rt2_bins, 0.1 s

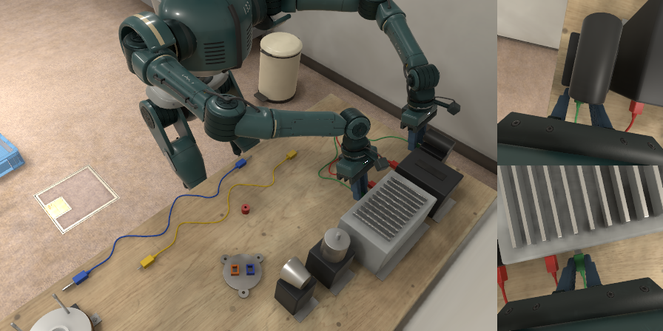R 618 2 833, 36 0 -93, 0 -100 0, 17. L 623 271 836, 27 0 -96, -1 -100 0, 34. Base. Camera 852 -657 1653, -46 47 -75, 70 72 2

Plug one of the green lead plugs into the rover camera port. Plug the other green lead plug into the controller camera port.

0 130 128 128 128 129 128 255 128 128 128 128 128 128 177 128 128 128
